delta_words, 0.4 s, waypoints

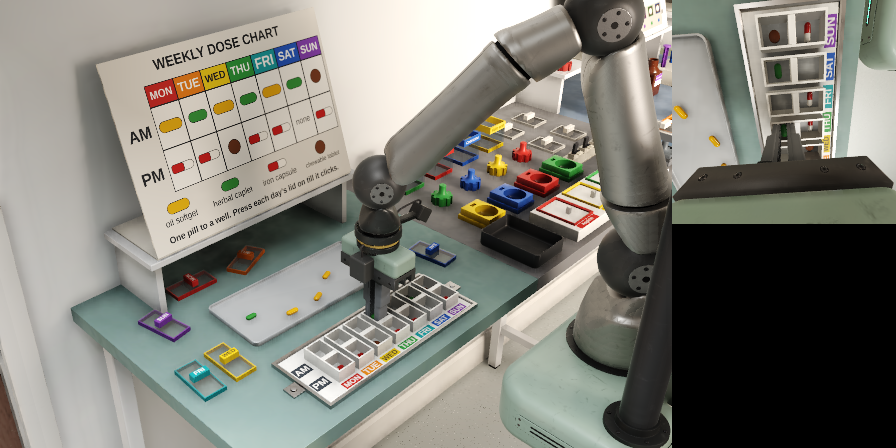R 57 734 979, 0 100 0, 70 0 -71, 8. Base. Camera 1616, 0 51 86, 100 1 0

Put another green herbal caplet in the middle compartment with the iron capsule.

R down 7 close 1
